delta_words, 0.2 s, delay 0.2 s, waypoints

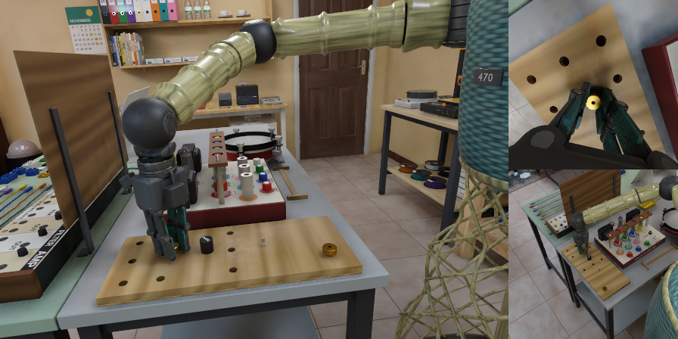R -177 322 515, 1 100 0, 60 -1 80, 21. Base. Camera 361, -2 33 94, 100 6 0

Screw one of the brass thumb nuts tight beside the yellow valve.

R right 2 up 73 away 21 cw 1 close 8 B500500500
